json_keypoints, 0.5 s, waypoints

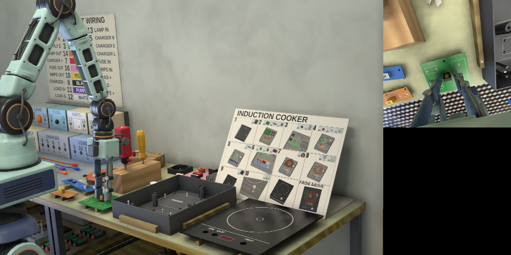R 311 -28 42, -12 0 -99, 0 -100 0, 36. Base. Camera -722 -1424 613, 71 67 -21, 68 -73 -7
{"arm": {"points": [325.2, -27.2, 161.1, 310.8, 0.3, 41.9, 310.9, -55.6, 42.1]}, "base": [0.0, 0.0, 0.000]}

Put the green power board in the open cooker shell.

{"arm": {"points": [325.0, -27.2, 161.0, 310.7, -12.2, 41.8, 310.7, -43.1, 41.9]}, "base": [0.0, -0.1, 0.000]}
